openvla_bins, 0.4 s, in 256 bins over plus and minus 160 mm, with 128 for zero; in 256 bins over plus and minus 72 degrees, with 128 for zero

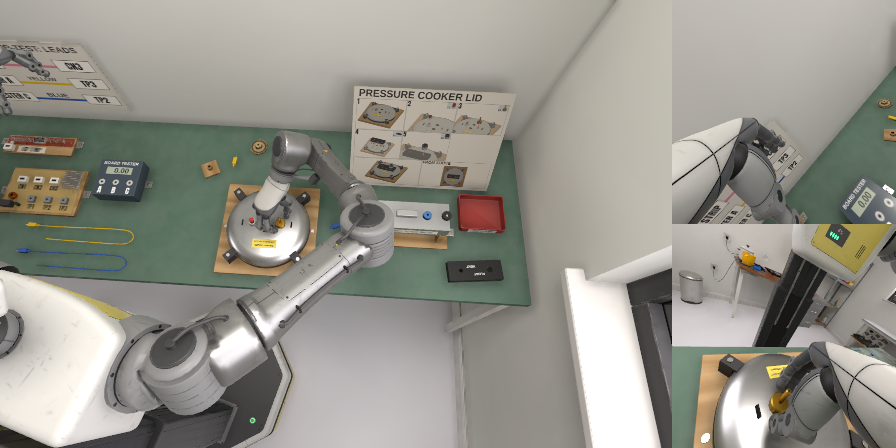R -159 -5 1096, 9 50 86, -72 63 -29, 35, tips 14 23 134, 26 74 135, 7 76 135, -11 45 65. L -721 -309 912, 1 38 93, -33 88 -35, 104, tips 9 10 133, 25 -112 135, 7 -113 135, -11 -113 131. Base. Camera 1084, -1 -37 -93

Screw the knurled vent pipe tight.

129 128 128 132 89 54 80 129 130 128 128 128 128 128 127 128 128 127 132 128 128 128 128 128 128 255 128 128 128 128 128 128 128 128 128 128 128 128 128 128 128
